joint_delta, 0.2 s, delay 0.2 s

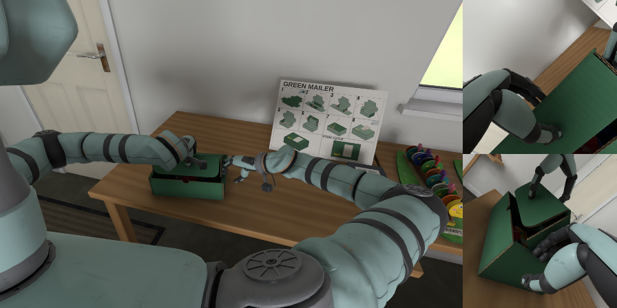R joints 71 71 -69 99 -49 29 108, 560 -138 839, 16 40 -90, 33 84 43, 30, tips 12 19 104, 17 61 106, 3 61 105. L joints 86 31 -66 110 64 -125 132, 556 -13 902, 36 2 -93, -93 -5 -36, 41, tips 13 -10 104, 18 -63 105, 3 -64 105. Torso joints 155. Base. Camera 10 -191 1323, 81 8 -58, 12 -99 3

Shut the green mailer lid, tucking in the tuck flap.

R502496494498496499503498t500500500i500496500m500500500 L475496474494441530498488t500497500i500501500m500500500 B500500500
